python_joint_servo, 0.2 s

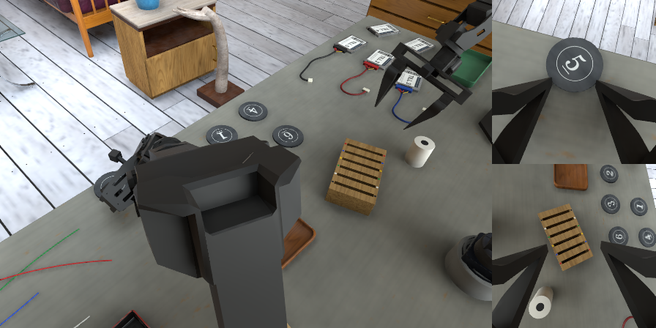R joints 60 0 109 12 39 138, 266 -68 159, 16 53 -83, 98 2 20, 66. L joints 20 25 105 -44 29 -108, 552 362 13, 53 17 -83, 29 -96 -1, 54. Camera 102 503 562, 46 -49 -74, -69 -72 5
right.servo_j([1.039, -0.004, 1.911, 0.209, 0.674, 2.405])
right.gripper.move(0.066)
left.servo_j([0.353, 0.432, 1.836, -0.761, 0.513, -1.891])
left.gripper.move(0.054)

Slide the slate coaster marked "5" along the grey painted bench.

left.servo_j([0.343, 0.451, 1.802, -0.739, 0.517, -1.927])
